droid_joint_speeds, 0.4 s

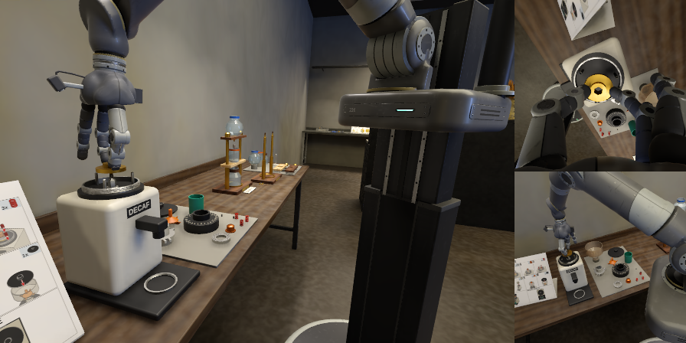R joints 4 52 -32 81 18 62 16, 669 -257 289, 7 1 -100, 21 -98 0, 32, tips 0 -29 176, 30 94 177, 0 27 178, -30 94 177. Torso joints 914. Base. Camera 712 381 388, -54 -81 -21, -84 55 3

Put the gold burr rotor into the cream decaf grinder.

[-0.03, 0.10, -0.04, 0.01, 0.13, -0.07, -0.05, 0.88, 0.000, 0.000, 0.000, 0.000, 0.000, 0.000, 0.000, 0.000, 0.000, 0.000, 0.000, 0.000, -0.001, 0.000, 0.000, 0.000]
